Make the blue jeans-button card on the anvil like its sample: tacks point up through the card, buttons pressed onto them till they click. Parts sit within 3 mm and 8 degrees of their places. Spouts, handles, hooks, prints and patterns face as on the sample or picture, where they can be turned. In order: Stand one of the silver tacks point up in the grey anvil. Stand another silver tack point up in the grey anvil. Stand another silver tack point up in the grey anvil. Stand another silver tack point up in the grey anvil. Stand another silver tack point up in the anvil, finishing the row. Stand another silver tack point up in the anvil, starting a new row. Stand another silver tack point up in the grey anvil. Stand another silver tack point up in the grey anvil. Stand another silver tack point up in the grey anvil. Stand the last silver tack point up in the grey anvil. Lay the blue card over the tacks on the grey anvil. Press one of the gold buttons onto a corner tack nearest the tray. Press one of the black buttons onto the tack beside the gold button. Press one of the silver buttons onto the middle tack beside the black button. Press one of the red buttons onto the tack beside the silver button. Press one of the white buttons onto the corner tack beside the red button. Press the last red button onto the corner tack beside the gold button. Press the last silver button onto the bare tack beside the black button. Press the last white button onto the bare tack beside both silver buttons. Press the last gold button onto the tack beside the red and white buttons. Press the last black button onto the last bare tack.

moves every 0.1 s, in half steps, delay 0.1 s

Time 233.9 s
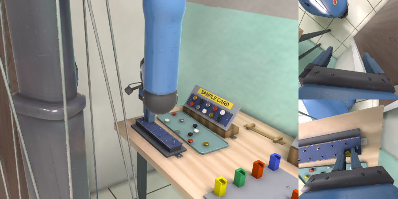C524 R504639528500600500446500584018e511579448 L411617567500600500410500543094e411579489

hold
hold
R502496499
R512480497
R529464489
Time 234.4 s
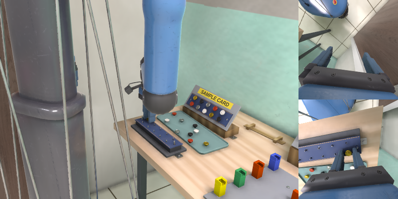C524 R504638528500600500446500584028e511579448 L411617566500600500410500543094e411579489

R556464477
R584476464
R596490461
R599498462
R598506460
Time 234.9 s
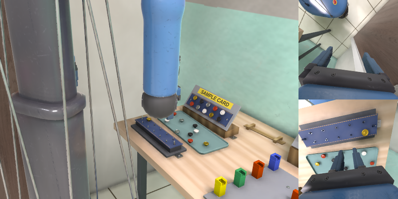C524 R524631520499600500446499584028e510579442 L411616566500600500410500543094e411579489

R593514463
R574526471
R553534479
R529532489
R510524496
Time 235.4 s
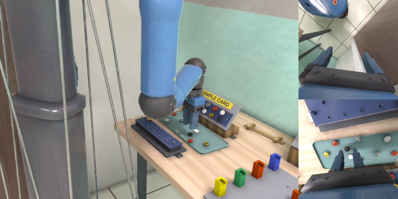C524 R544637513499600500446499584028e509579441 L411617566500600500410500543094e411579489

R500512500
hold
hold
hold
hold
R500518500
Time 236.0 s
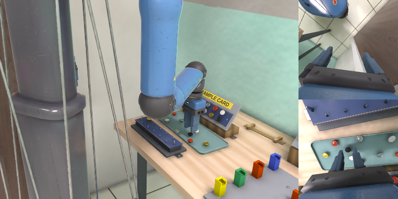C524 R544639513500600500446500584028e509579441 L411617566500600500410500543094e411579489

R500534500
R500532500
R500520500
R500510500
hold
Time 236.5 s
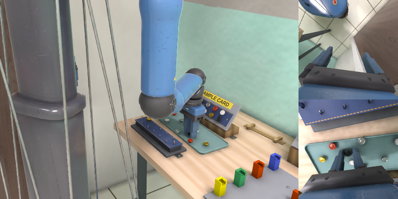C524 R544646513500600500446500584028e509579441 L411617566500600500410500543094e411579489

hold
R500498500500500500471
hold
hold
hold
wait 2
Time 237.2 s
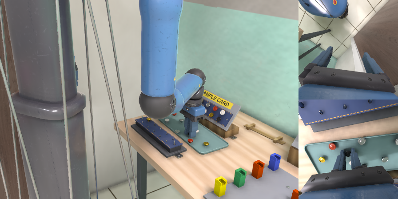C524 R544646513500600500446500584019e509579441 L411617566500600500410500543094e411579489

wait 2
R497476499
R491450501
R470438505
R445440511
R422458515
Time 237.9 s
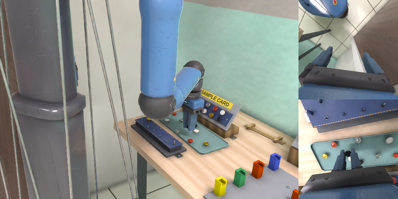C524 R541637513500600500446500584018e508579440 L411617566500600500410500543094e411579489

R408478520
R406492519
R410502518
R425512516
R444518512
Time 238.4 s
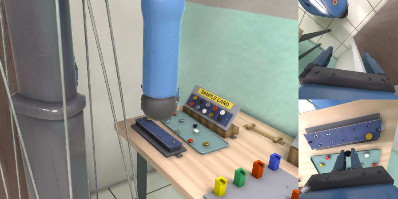C524 R517631518501600500446500584018e510579438 L411617566500600500410500543094e411579489

R467520507
R488518503
R498512501
hold
hold
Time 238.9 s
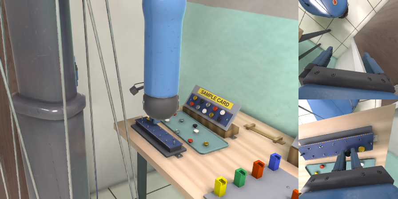C524 R509635519500600500446500584018e511579439 L411617566500600500410500543094e411579489

hold
R500504500
R500512500
R500518500
R499520498
R499518498
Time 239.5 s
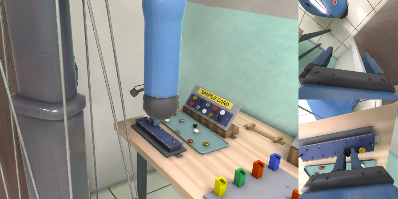C524 R509638519500600500446500584018e511579439 L411617566500600500410500543094e411579489

R501520497
R501522497
hold
hold
hold
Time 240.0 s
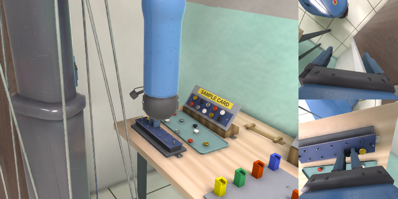C524 R509639519500600501446499584019e511579439 L411616566500600500410500543094e411579489

R501506497
R499496498497500499510
hold
R500496500
hold
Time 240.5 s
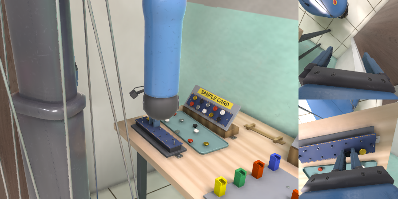C524 R509639519500600500446500584018e511579440 L411617566500600500410500543094e411579489

hold
hold
R501496502
R509480506
R518464514
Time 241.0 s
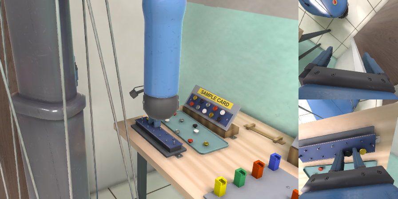C524 R509638520500600500446500584028e511579440 L411617566500600500410500543094e411579489

R540466529
R562476546
R574488555
R577498558
R573506556
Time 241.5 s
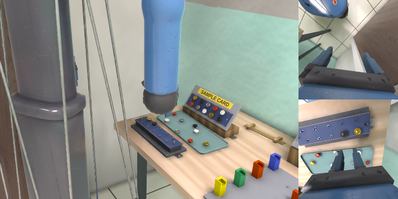C524 R522631529500600500446500584028e512579450 L411617566500600500410500543094e411579489

R567514550
R551524536
R534532524
R515530512
R502520503
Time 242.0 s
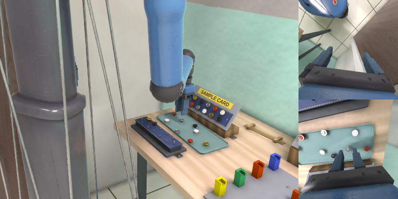C524 R538637541500600499446500584028e516577464 L411617566500600500410500543094e411579489

R499510498
hold
hold
hold
hold
R500516500
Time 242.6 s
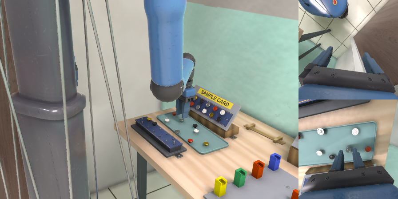C524 R538640541500600500446500584028e516577465 L411617566500600500410500543094e411579489

R500532500
R499530498
R500520500
R500510500
hold
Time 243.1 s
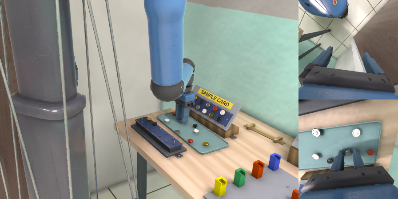C524 R538646541500600500446500584028e517576465 L411617566500600500410500543094e411579489

hold
R500500500500500500471
hold
hold
hold
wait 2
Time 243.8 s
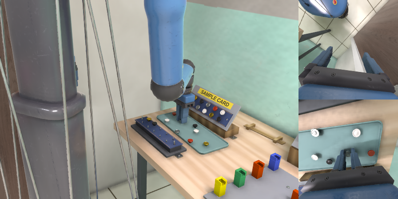C524 R538646541500600500446500584019e517576465 L411617566500600500410500543094e411579489

hold
hold
R499472498
R493446493
R476438470
R460442447
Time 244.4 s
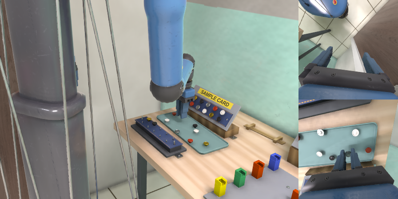C524 R537638540500600500446500584018e516577464 L411617566500600500410500543094e411579489

R447460430
R438480421
R436494417
R441502421
R451512434
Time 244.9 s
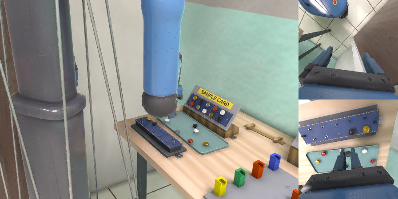C524 R522631520501600500446500584018e511579443 L411617566500600500410500543094e411579489

R462518451
R478520472
R491518489
R498512497
hold
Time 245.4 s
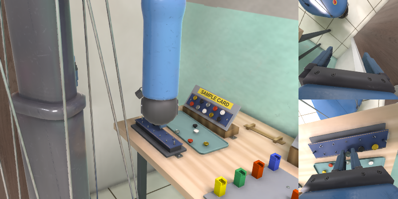C524 R515635511500600500446501584018e510578431 L411617566500600500410500543094e411579489

hold
hold
R500504500
R500510500
R500516500
R499520498
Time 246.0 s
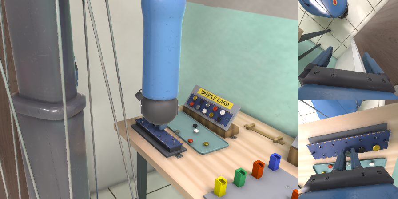C524 R515637511500600500446500584018e510578431 L411617566500600500410500543094e411579489

R499520498
R499520498
R499522498
hold
R501520497
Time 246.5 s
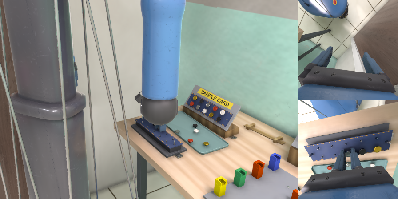C524 R515639511501600500446500584019e510578431 L411616566500600500410500543094e411579489

hold
hold
hold
R499506498
R500496500498500501510
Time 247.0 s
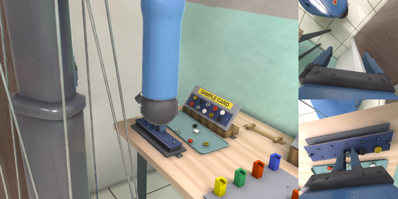C524 R515639510501600500446500584018e510578431 L411617566500600500410500543094e411579489

R500494500
hold
hold
R500496500
R504480510
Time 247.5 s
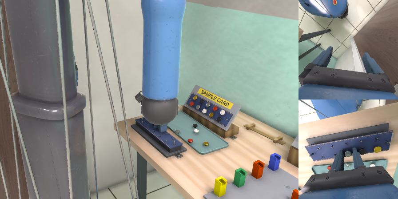C524 R514639510500600499446501584028e510578431 L411616566500600500410500543094e411579489

R507464519500496500500
R511468529500482500500
R514480538500470500500
R517490542500466500500
R515494543500466500500
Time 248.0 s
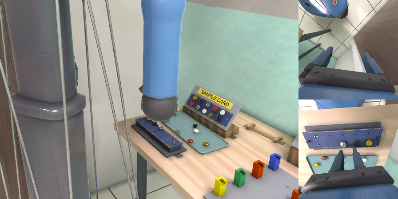C524 R517632518500600500434500575028e510579437 L411617566500600500410500543094e411579489

R516494544500466500500
R516496544500466500500
R515498543500466500500
R515500543500464500500
R518500543500464500500
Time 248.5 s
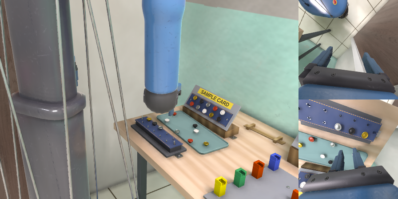C524 R522631530500600499413500549028e511579450 L411617566500600500410500543094e411579489

R518500543502466499500
R516500544502466499500
R515500543500466500500
R515500543500466500500
R515502543500466500500
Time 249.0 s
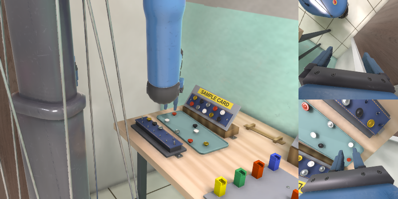C524 R526631542500600500401500517028e513577462 L411617566500600500410500543094e411579489

R515504543500466500500
R517506542500466500500
R515512540500466500500
R513516536502468499500
R510520527502472499500
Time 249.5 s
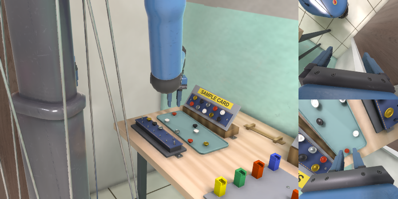C524 R530634554500600499401500484028e516574474 L411617566500600500410500543094e411579489

R505522516501478502500
R501520506501488502500
R501518502
R500510500
hold
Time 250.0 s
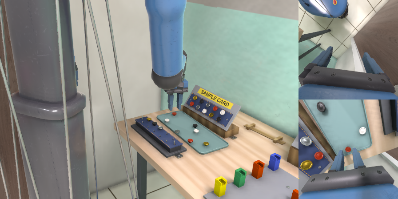C524 R531639557500600500404500471028e517572479 L411617566500600500410500543094e411579489

hold
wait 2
R500518500
R500534500
R500530500
R500520500
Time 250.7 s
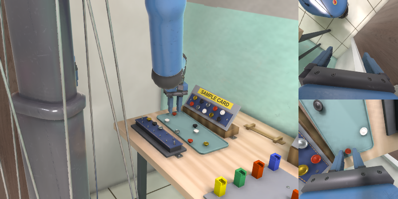C524 R531643557500600500404500471028e517572479 L411617566500600500410500543094e411579489

R500510500
hold
hold
R500498500500498500471
hold
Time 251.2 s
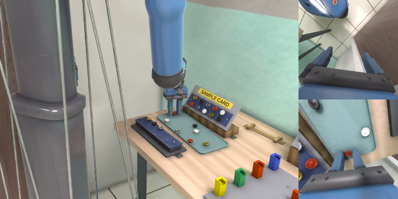C524 R531646557500600500404500471028e517572480 L411617566500600500410500543094e411579489

hold
hold
hold
hold
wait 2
R501474497500504500500
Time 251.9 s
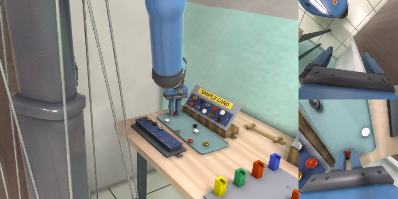C524 R531646557500600500405500470018e517572480 L411617566500600500410500543094e411579489

R500450493500508500500
R495444477500518500500
R492450460499530498500
R489462448499536498500
R487476437498538501500
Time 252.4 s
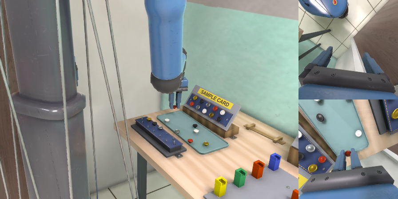C524 R531635552500600500401500484018e516574473 L411617566500600500410500543094e411579489

R485486431498538501500
R485494431500536500500
R485498431500536500500
R485498431498536501500
R485500431500536500500
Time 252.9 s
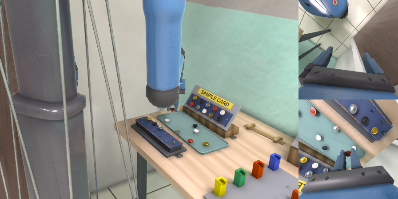C524 R527631534500600500402500519018e513578455 L411617566500600500410500543094e411579489

R486500433500536500500
R486500433500536500500
R485502431498536501500
R486504433498536501500
R486506436500536500500
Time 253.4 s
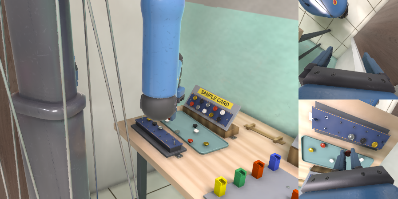C524 R523631515500600500415500552018e509579436 L411617566500600500410500543094e411579489

R489510445500530500500
R492514458500524500500
R494516475500514500500
R498518489
R501512497
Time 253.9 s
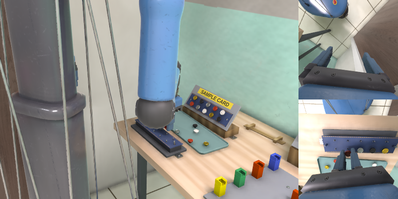C524 R520634502500600500431500572018e507576423 L411617566500600500410500543094e411579489

hold
hold
R498506501
R498512501
R500516500
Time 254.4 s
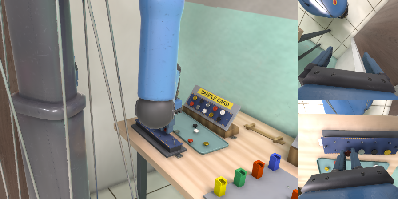C524 R520636502500600500431500572018e507576423 L411617566500600500410500543094e411579489

R500520500
R499520498500502500500
R499520498
R501520497
hold
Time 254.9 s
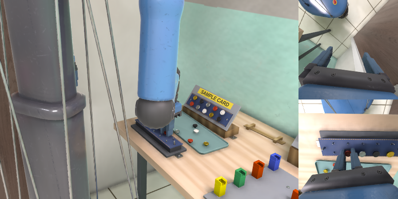C524 R520639502501600501431500573019e507576423 L411616566500600500410500543094e411579489

hold
hold
hold
R499506498
R499496498498500501510
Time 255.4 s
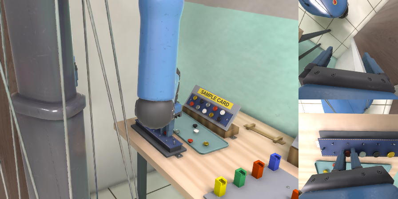C524 R520639502500600501431500573018e507576423 L411617566500600500410500543094e411579489

hold
R500496500
hold
hold
hold
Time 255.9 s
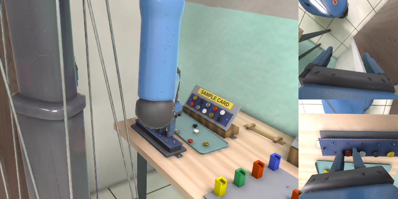C524 R520639502500600500431500573028e507576423 L411616566500600500410500543094e411579489

R501496502
R502480511
R501464525
R503466554500506500500
R504476582500512500500
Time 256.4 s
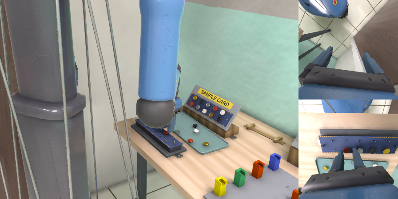C524 R520634504500600500431500573028e508577425 L411616566500600500410500543094e411579489

R506488596500514500500
R508498599500514500500
R508506596500514500500
R506512588500514500500
R504524566500512500500
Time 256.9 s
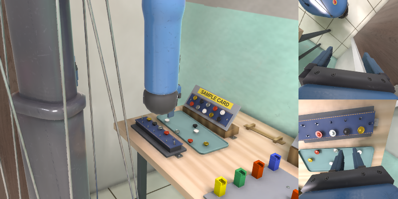C524 R522632530500600500441500581028e512579450 L411617566500600500410500543094e411579489

R503532543502508499500
R501530521502504499500
R500520504
R500510500
hold
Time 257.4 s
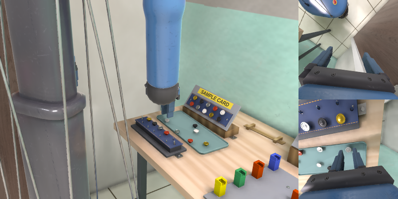C524 R523639540500600500447501585028e513577461 L411617566500600500410500543094e411579489

hold
hold
hold
R500518500
R500534500
R500530500
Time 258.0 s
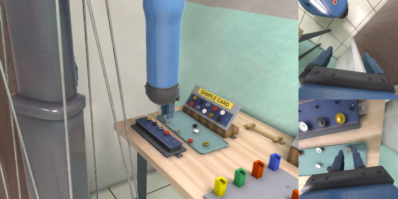C524 R523641540500600500446500584028e513577461 L411617566500600500410500543094e411579489

R501518502
R500508500
R500502500
hold
R500500500500500500471
